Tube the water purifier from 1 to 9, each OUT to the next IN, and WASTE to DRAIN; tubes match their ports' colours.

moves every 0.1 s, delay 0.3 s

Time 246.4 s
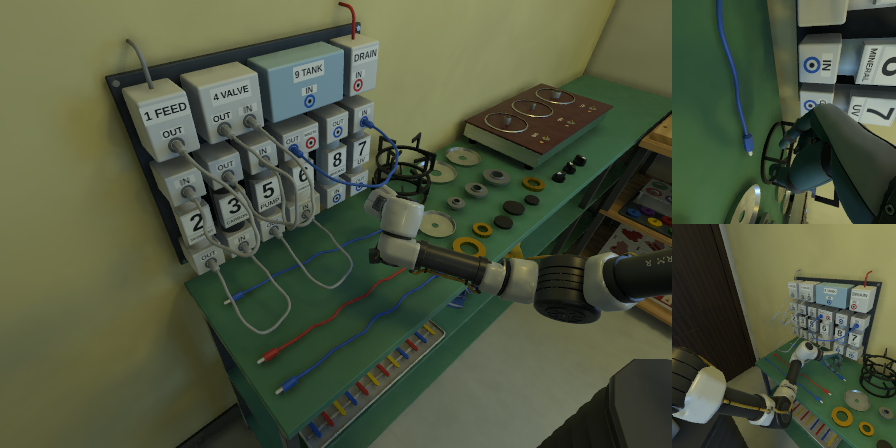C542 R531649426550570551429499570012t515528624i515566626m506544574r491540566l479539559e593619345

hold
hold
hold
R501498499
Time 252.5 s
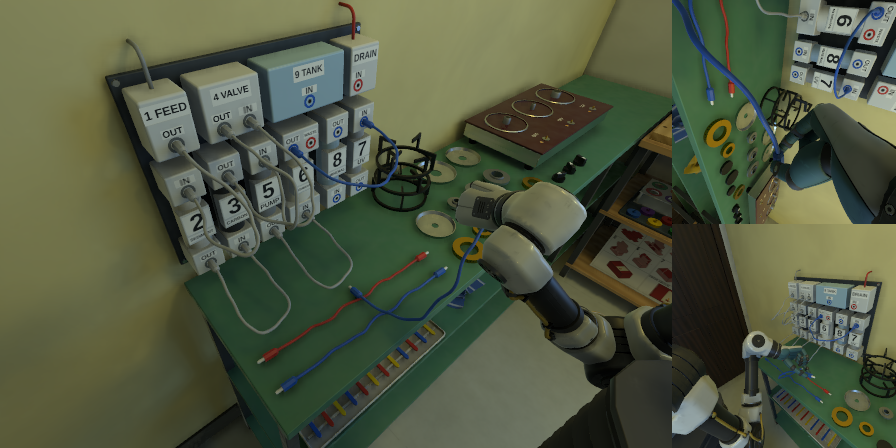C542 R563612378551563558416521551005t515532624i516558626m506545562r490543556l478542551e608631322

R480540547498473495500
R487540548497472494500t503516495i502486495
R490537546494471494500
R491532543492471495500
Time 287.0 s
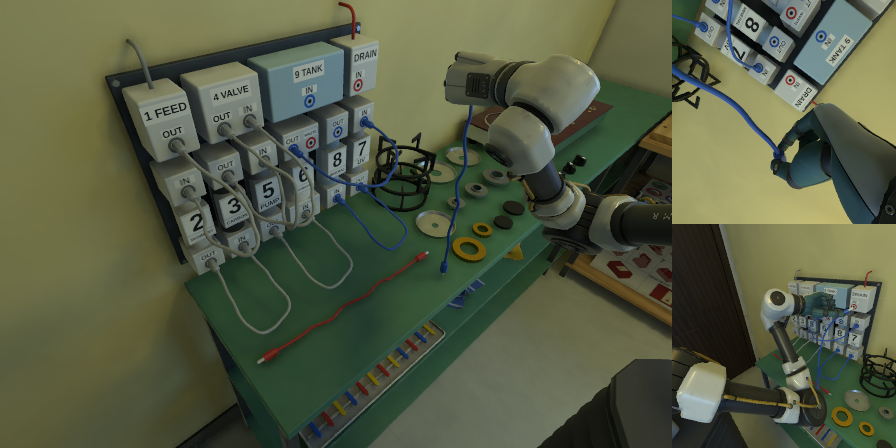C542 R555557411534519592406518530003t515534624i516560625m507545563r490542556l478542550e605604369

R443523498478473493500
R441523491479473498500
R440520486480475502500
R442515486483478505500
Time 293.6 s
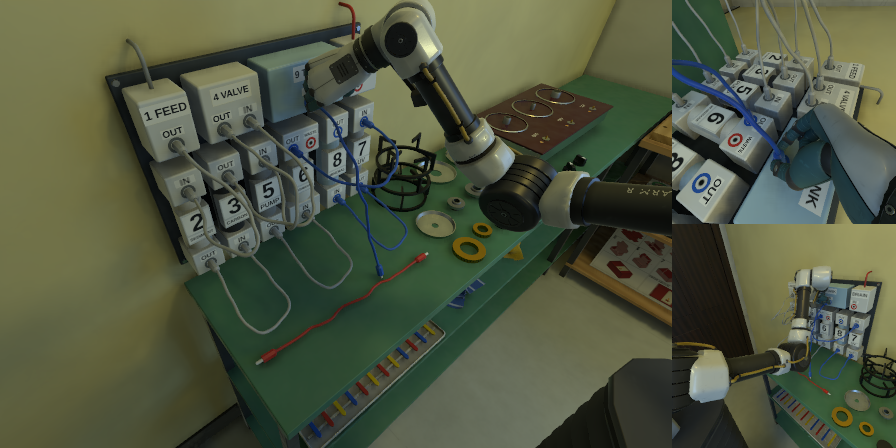C542 R489572418464564568421517441006t515533624i516562625m507545562r490543556l478542551e571586365

Rm500499506r500499503l500499503
Rt500497500i499501500m499500507r500498506l500499504
Ri499501500m499500503l500499502
R501498498m500500502l500499502
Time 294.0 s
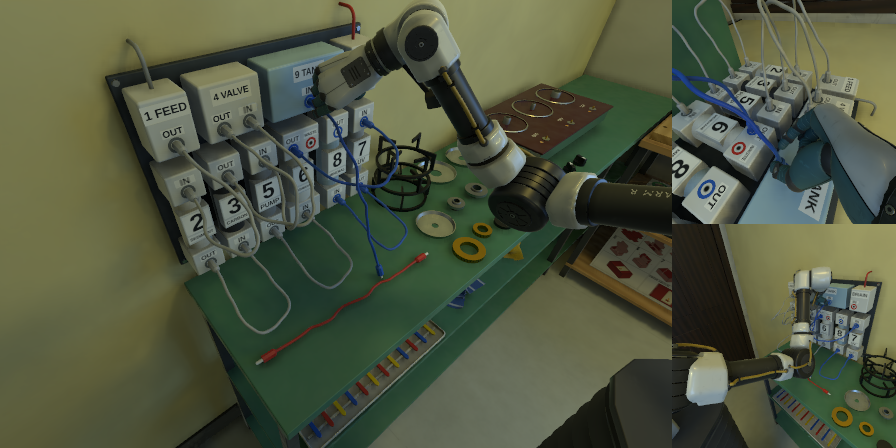C542 R492572414460564565424517437009t515530624i516564625m507544565r490542558l479541553e576588368

Rt500504500i500496500m500500505r500499504l501499504
R502498499l501499504
R502498499i500495500r500500503
Rt500503500i500495500m500500501
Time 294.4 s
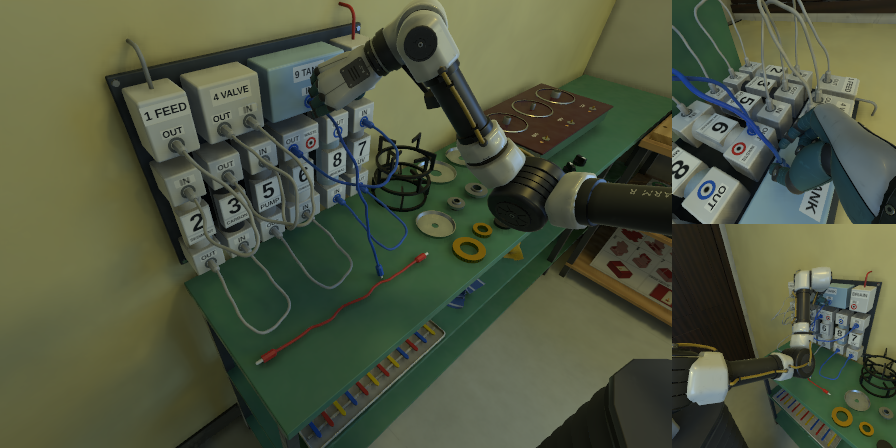C542 R492573414460565565425517437011t515529624i515566625m506544570r490541563l478540556e576588368

Ri501495500
Rt500503500i501495500
Rt500503500i501495500
Ri500495500
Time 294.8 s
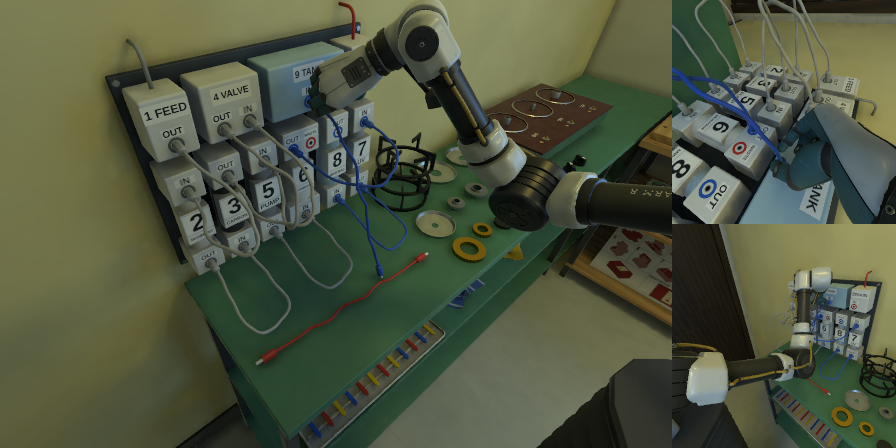C542 R492573414460565565424517437003t515533624i516559626m506544574r490540566l479539559e577588368

Rt499503500i500494499
Rt500503501i501494499
Rt500504500i501494498
Rt500505500
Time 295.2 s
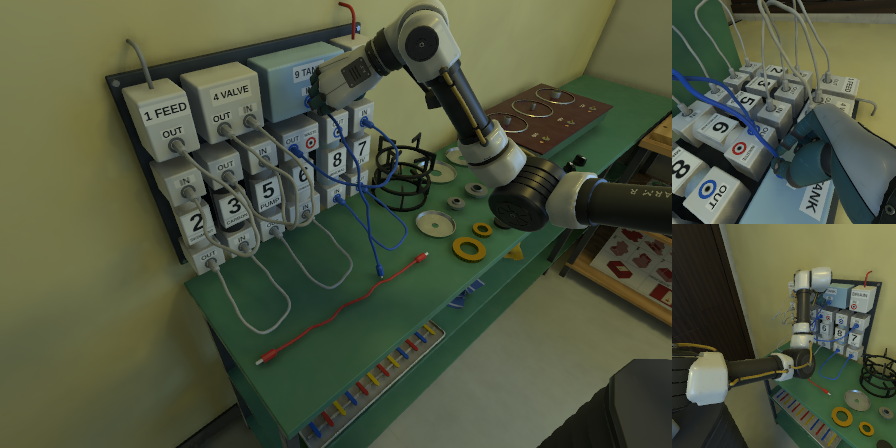C542 R492573414460565565425517437000t515536624i516554626m506544574r490540566l479539559e577588368

R500498500t500503499i501496499
Rt501518493i503480492m500500498r500500498l500500499
R498498501t503533483i507465481m500500497r500500497l500500497
R497498503t505544474i508456470m500500497l501500497
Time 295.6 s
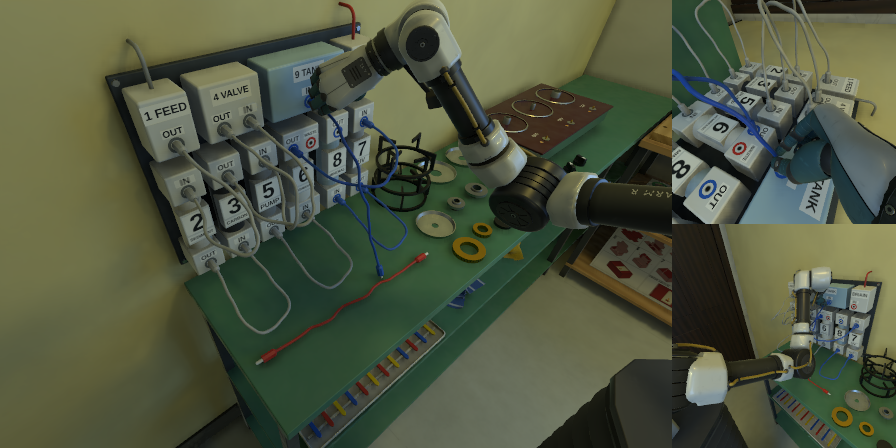C542 R492573414460565565424517437000t516537625i516554626m506544574r490540566l479539559e577588368

R496498505m500500497r500500497
R495497507t507540476m500500497r500500497l501501497
R493497509m500500497
R491497511t507539476m500500497r500500497l500500498
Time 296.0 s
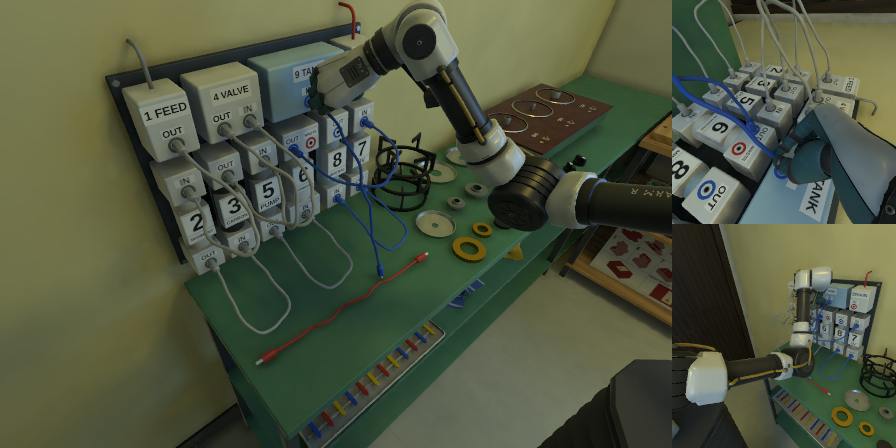C542 R491572414460565565425517437000t514541624i517552626m506544571r490540563l479539557e575587368

R490497513m500500497r500500497l500500498
R490497514m500500497l500500498
R490498514m500500497r500501498l500501498
Rm500500497
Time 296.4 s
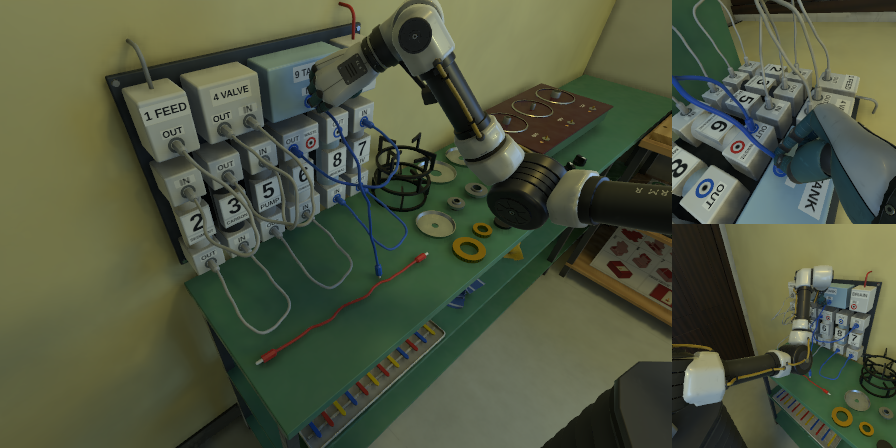C542 R490572415461566564425517436000t514542623i517551626m506544567r490540559l479540554e573585367

Rt506536479i508460474m500501498r499501499l500501499
Rt506532483i507464479r499501499l500501499
Rt504527487i505469483m500500501r499502499l500501500
Rt504522490i504474487r500501500l500500501
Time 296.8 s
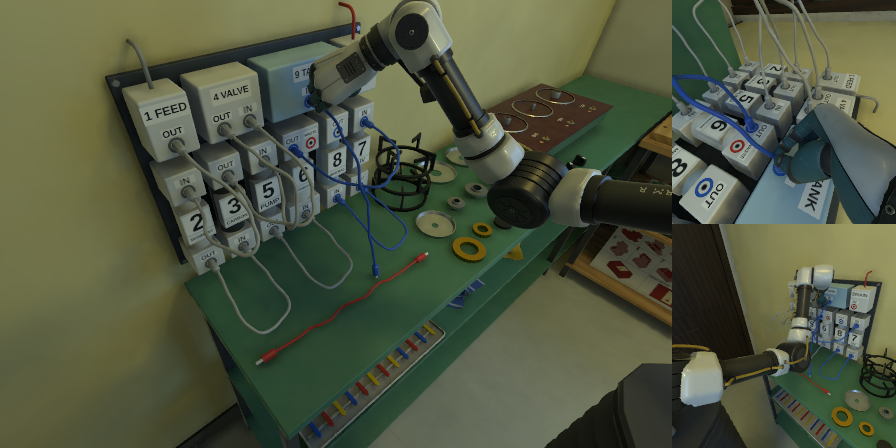C542 R490572415461566564425517436000t514542623i518551626m506544563r490541558l479541552e572584367

Rt503518493i503480491m500500502r500500501
R492498511t502515494i502482492m500500502r500500502l500500501
R494498508t502505498i500495497m500499505r500500502l501499504
R497498504t501493500i498511500m500499508r500499506l500499503
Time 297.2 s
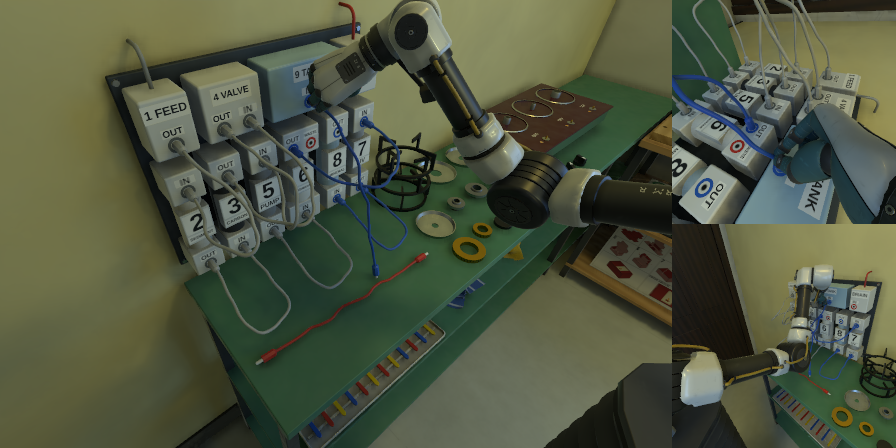C542 R490572415461566564425517437000t514541624i518551626m506544564r490542557l478541552e572584366

R500498501t500488501i497515500m500499508r500499504l501498505
R502499498t495485501i497515500m500500505r500500504
R503498496t492483502i498509500r500500502l501499503
R503492495t492483502i499503500r500500502
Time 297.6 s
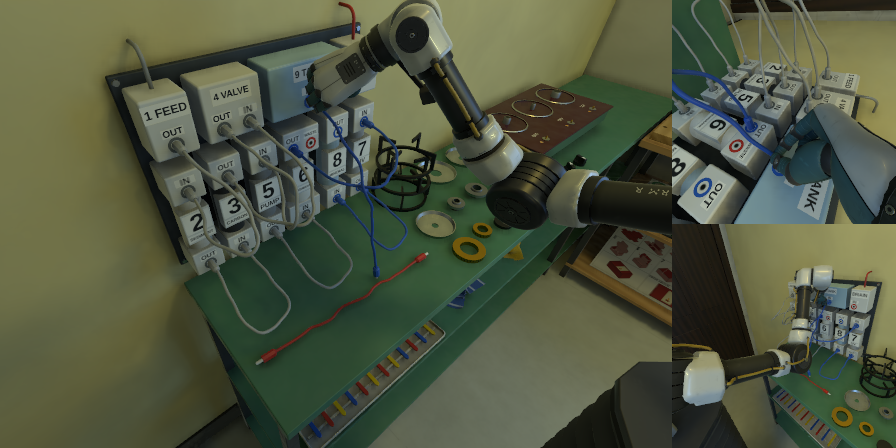C542 R490572416460565565424517437000t521540622i516558625m506543572r490541562l478540556e573586367

R504485491t498494501l500500501
R506478486t501502500i500499500r500499501
R506476485t502505500r500499501
R507479484499502500500
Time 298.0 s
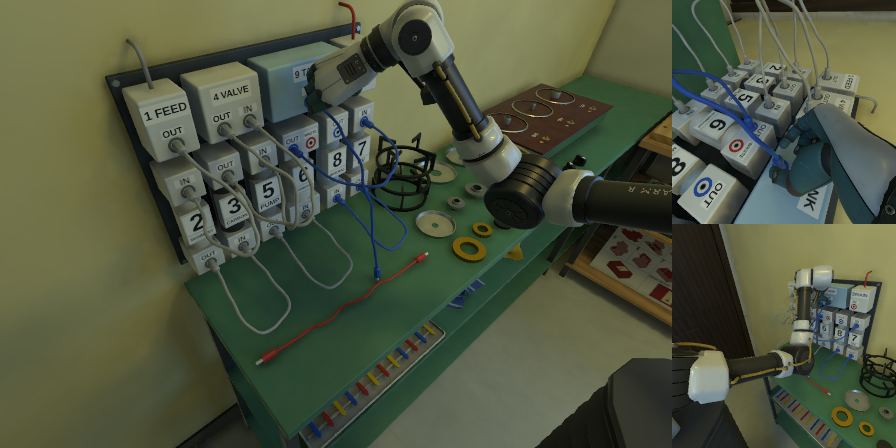C542 R491570414460565565424517437017t513523624i515566625m506543574r490541565l479539559e574586367

R509483483497507501500
R512490481494513502500
R515501479490519504500
R519511478487524507500
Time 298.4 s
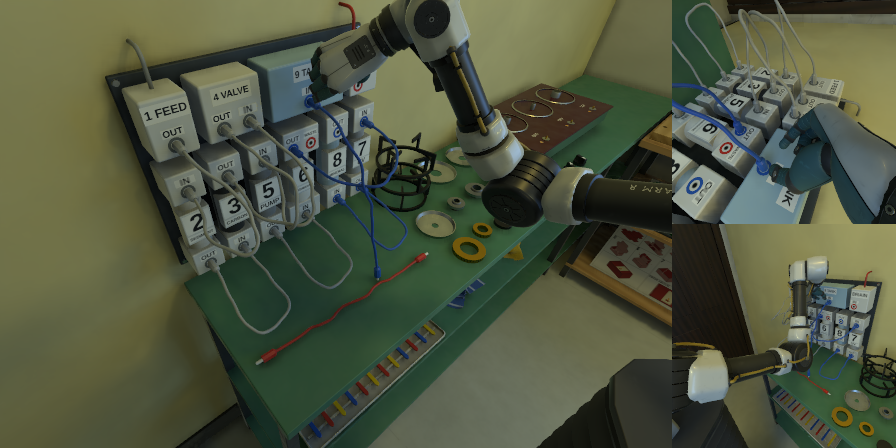C542 R493563409461565565423516438012t515528624i515566625m506543574r490540566l479539559e572584367

R521519478486527509500
R522522478485529511500
R522525478483529512500
R522528479482529513500
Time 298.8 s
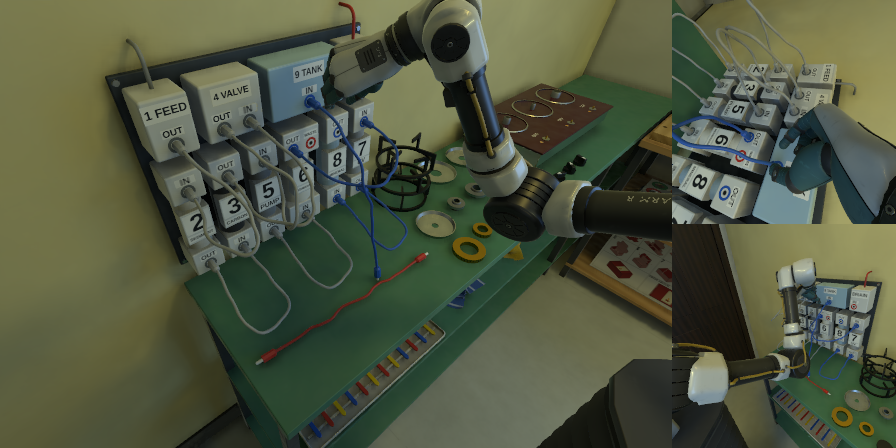C542 R500565401475573564408503461012t515528624i515565625m506543574r490540566l479539559e574590364

R523530481482528513500
R523531483482528513500
R524533485482528512500
R523534487482528512500
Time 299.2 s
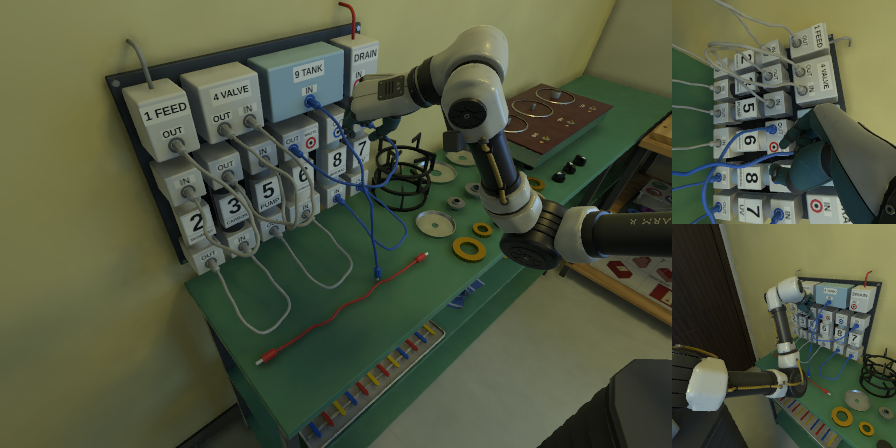C542 R510577393485584553402482502012t515528624i515565625m506543574r490540566l479539559e583603360

R523535489482528512500
R522536491482528513500
R520537493483528513500
R519538495483528512500
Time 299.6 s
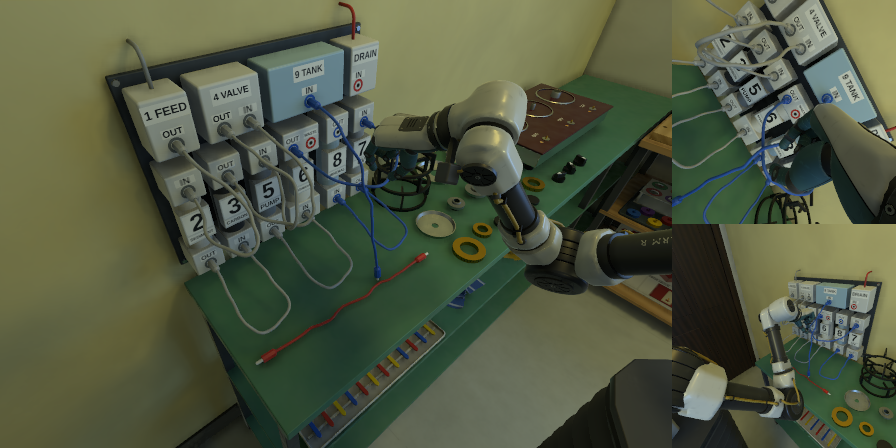C542 R521594387487594533418471550012t515528624i515565625m506543574r490540566l479539559e598616354

R517538496483528512500
R516539497484529513500
R514540498484529514500
R513540499484529514500
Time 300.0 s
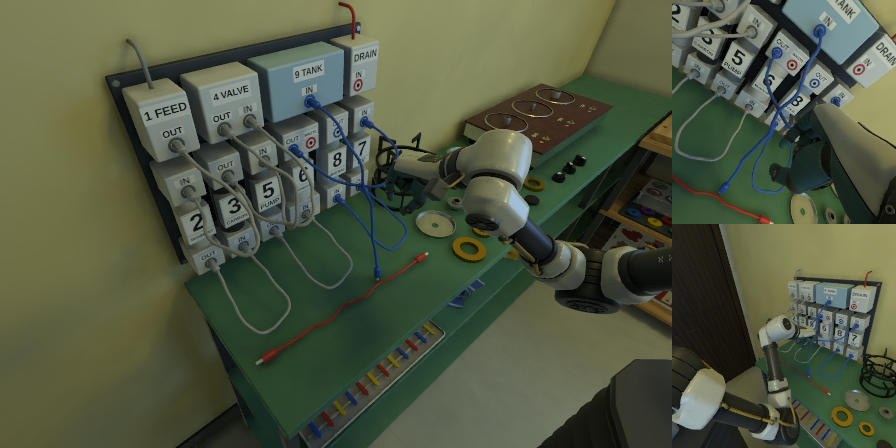C542 R528610385480597515449476583012t515528624i515565625m506543574r490540566l479539559e610622348

R512541500485529514500
R511542500486529514500
R509544501487529514500
R504545502489527513500
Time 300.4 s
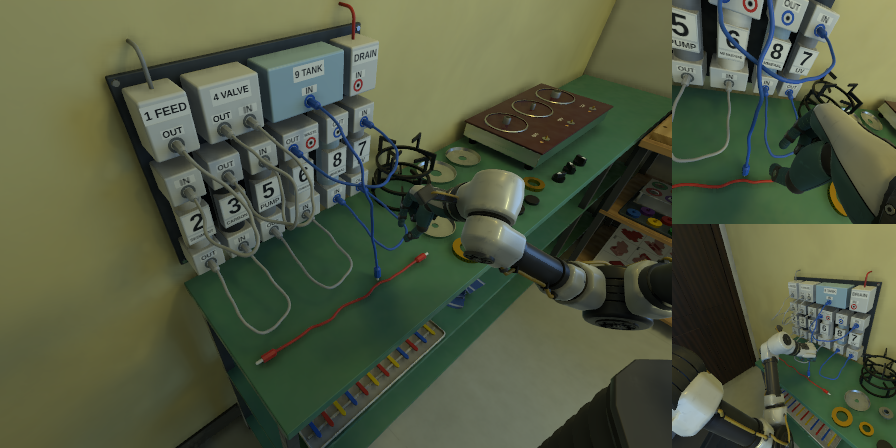C542 R533624384467594505485489598012t515528624i515565625m506543574r490540566l479539559e618625344

R497544503491522511500
R490539504494515507500
R484529504497508503500
R485517503
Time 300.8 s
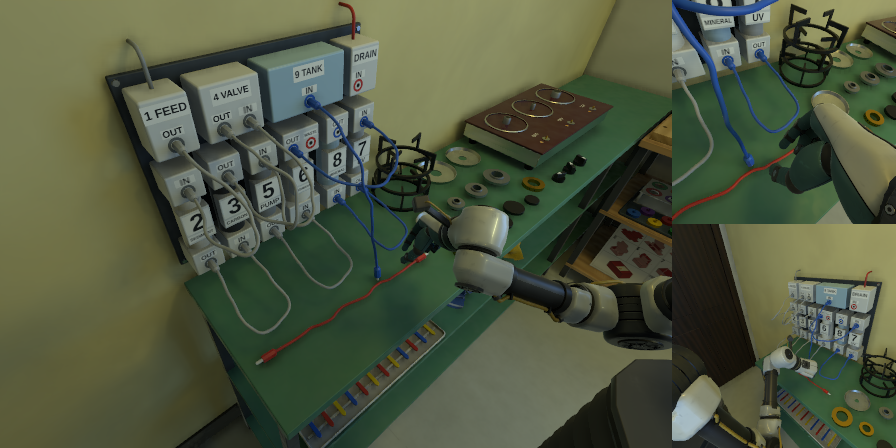C542 R535643385452588505524508597012t515528624i515565625m506543574r490540566l479539559e624628336

R492507501
hold
hold
hold
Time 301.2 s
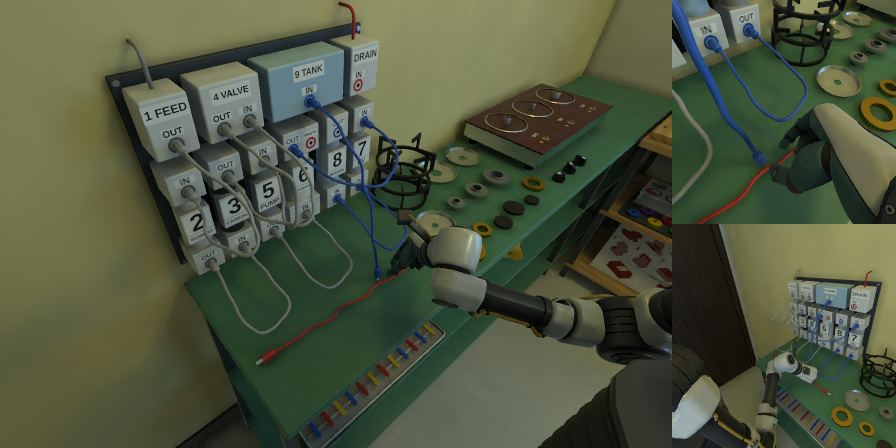C542 R530654387449586506533513593012t515528624i515565625m506543574r490540566l479539559e619630331

hold
R499498500
hold
R500498500
hold
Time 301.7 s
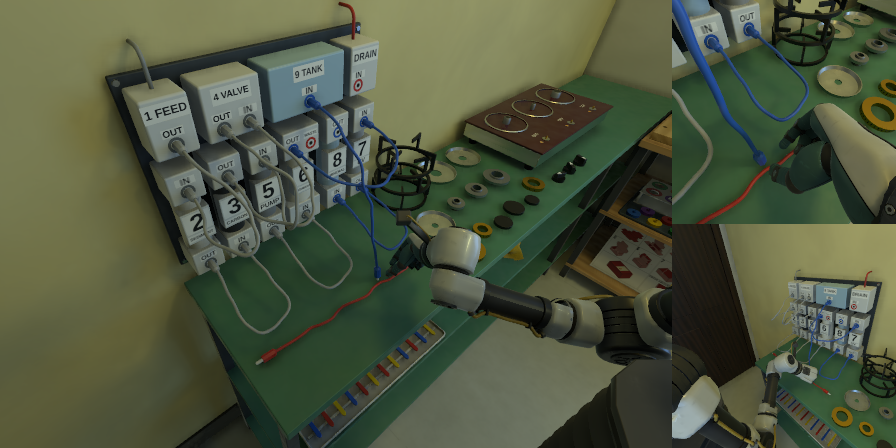C542 R530654387449586506533513593012t515528624i515565625m506543574r490540566l479539559e618630331

hold
hold
R498500499502495500500
R496502499504490500500
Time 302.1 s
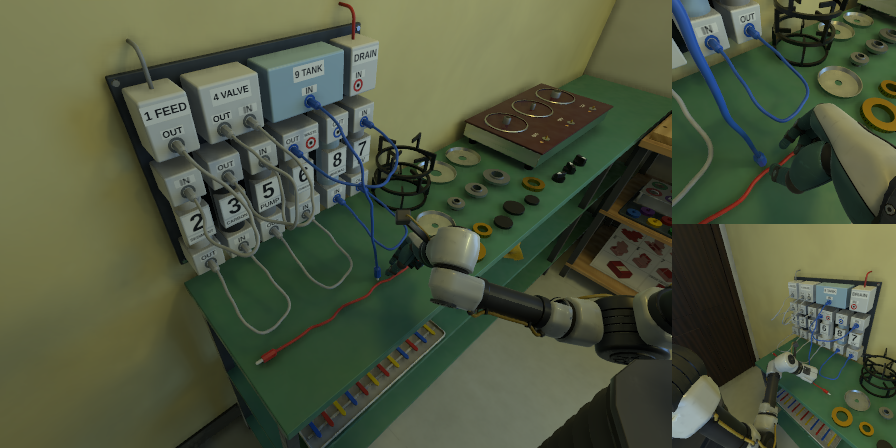C542 R530654387449586506533513594012t515528624i515565625m506543574r490540566l479539559e618630331

R495503500506486500500
R494503500506486500500
R491503500505487500500
R488503500504490500500
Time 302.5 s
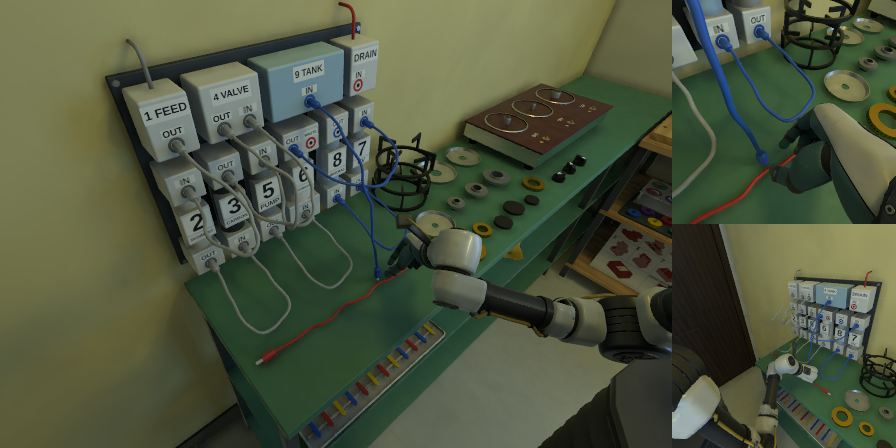C542 R528655387448586504522508597012t515528624i515565625m506543574r490540566l479539559e621630331

R487502500
R488501500501498501500
R493500499
hold
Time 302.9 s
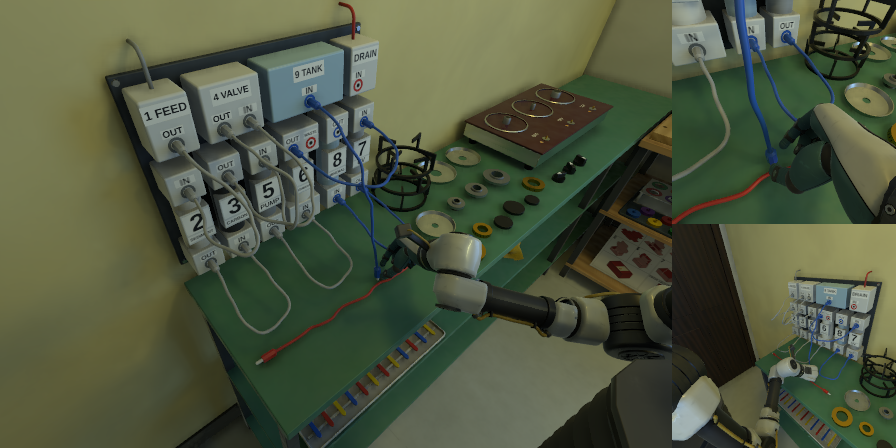C542 R525656388448585502508503600012t515528624i515565625m506543574r490540566l479539559e622630332

hold
hold
Rt500504500i500496500
R501498499
Rt500504500i500496500
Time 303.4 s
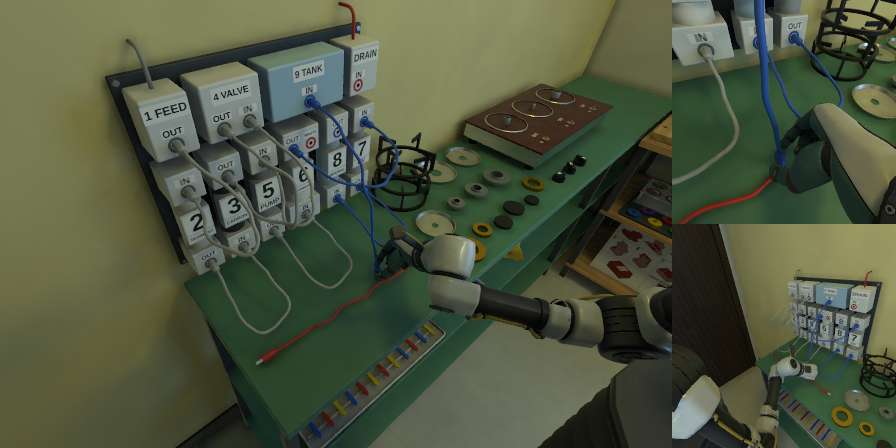C542 R522657388447585502508503600012t515528624i515565625m506543574r490540566l479539559e620630331

Rt500504500i500496500
Rt500504500i500496500
Rt500500499i500499500
Rt501505498i501495498m500500499r500500499
R500493499t501513496i502487495m500500497r500500497l500501498
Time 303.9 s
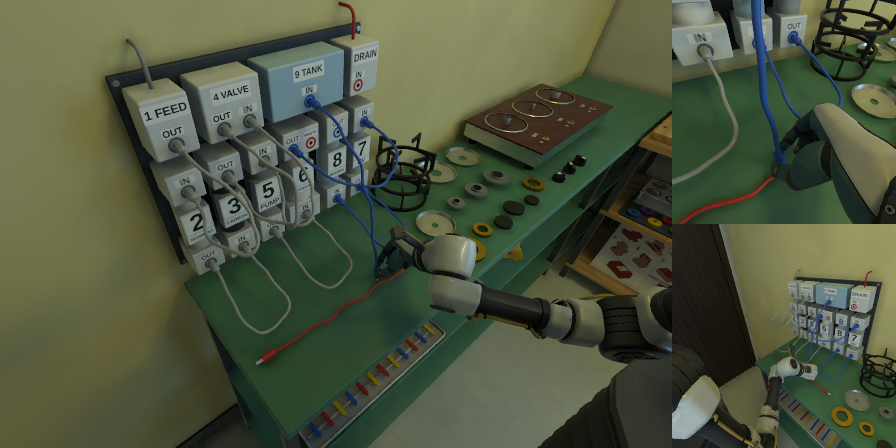C542 R523657387447585502508503600005t515532624i515561625m506543574r490540566l479539559e620630331

R500481499t502521493i504480492l501500497
R500467500501499499500t502524491i504478491m500500497r500500497l501501497
R501456500503496498500i504477490m500500497r500500497l501501498
R503448499507489496500t504523491m500500497r500500497l501501498
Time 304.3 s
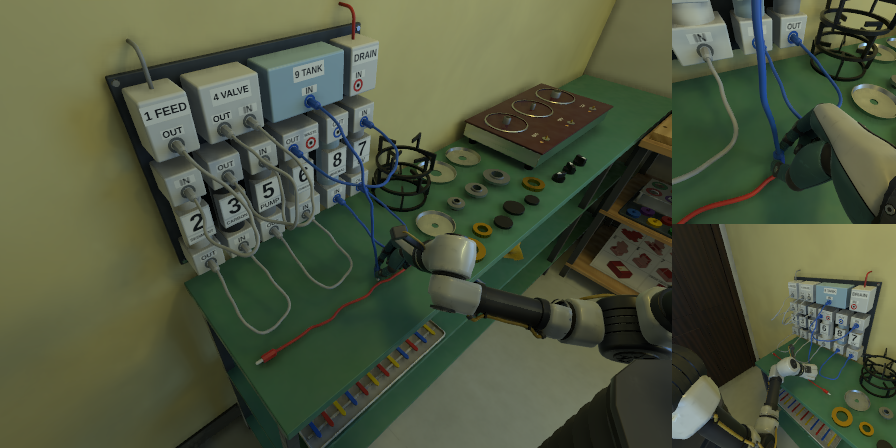C542 R523656387447585502508503600004t515533624i516560625m507543573r490540565l478539559e620630331

R505441496512481493500m500500497r500500497l500500498
R505439494516475490500m500500497r500500497l500500498
R503443491517472488500
R501450491518471487500m500500497r500501498l500501498
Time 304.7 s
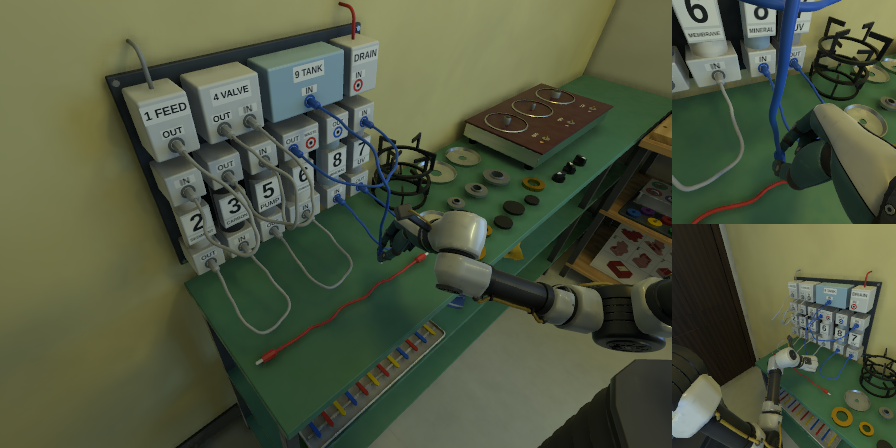C542 R523641388449586502501498600002t513534624i516559625m507544569r490540561l479540555e620628337

R498454491519471487500
R496459494519471486500
R493461497519472485500t505524490m500501498r500501499l500501499
R490463502519473485500
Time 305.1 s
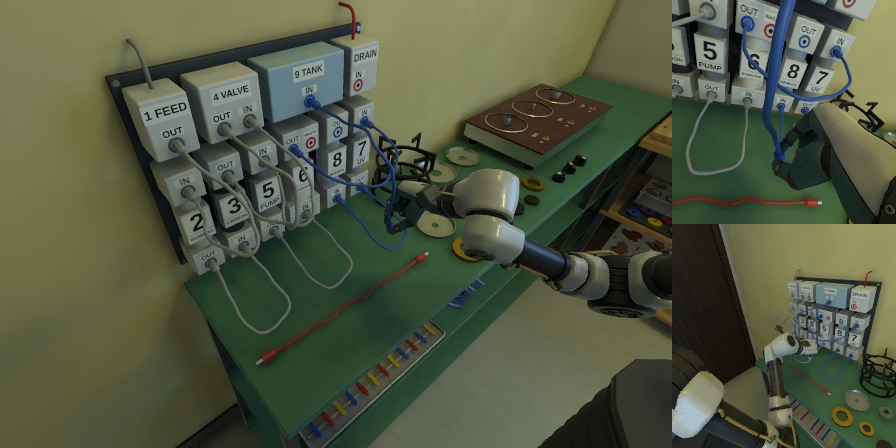C542 R526616385463593508458476587002t514534624i516559625m507544566r490540558l478541553e621620353

R487463506520473485500
R484464512520473486500t505523491r499501499
R483464517520473486500
R483463522520473487500
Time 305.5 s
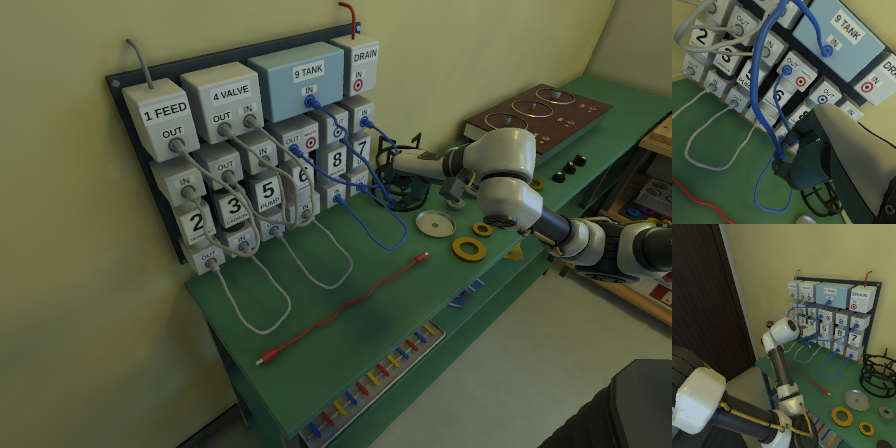C542 R523601386476595522423468556002t514535624i516559625m507545563r490541557l478542551e616611364

R483463527520472488500
R485467531521471490500
R488473534521471491500
R492485534520471494500
